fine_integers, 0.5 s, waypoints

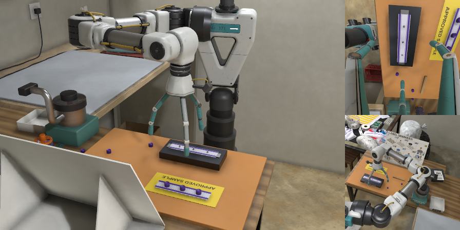R 485 -80 78, 0 0 -100, 82 -58 0, 174, tips 0 -94 200, 81 47 200, -81 47 200. Camera 1480 133 628, -88 -21 -42, -23 97 0
48463,-7953,7816,27901,14408,-88,17402,0,-9387,19995,8064,4662,19977,-8067,4670,19976

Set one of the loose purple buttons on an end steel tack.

47829,-9948,8433,27904,14418,-89,15280,0,-8381,19992,7009,4075,19946,-7023,4118,19936
